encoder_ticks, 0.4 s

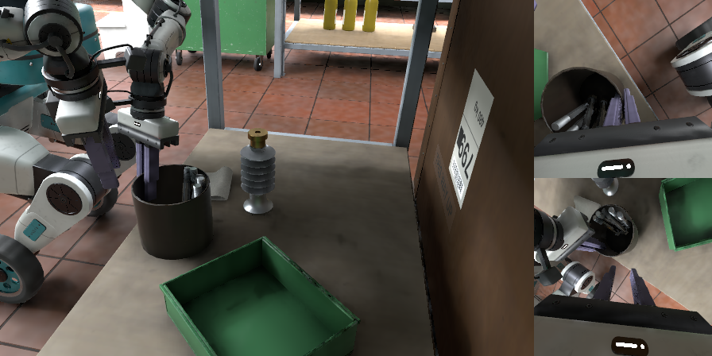R joints 32 70 -32 112 89 -91 10, 377 -320 211, -5 26 -96, 38 -89 -26, 34. L joints 58 -15 -86 64 63 -78 142, 362 -189 82, -7 -17 -98, -90 43 -1, 7. Torso joints 13. Camera 755 -867 580, -17 83 -53, 98 21 1
2409,2845,1681,3326,3061,1009,2166,34,2713,1883,1066,2775,2769,1160,3663,7,13

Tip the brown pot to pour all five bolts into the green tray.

2409,2845,1681,3326,3061,1009,2166,34,2713,1885,1065,2779,2767,1161,3664,20,13
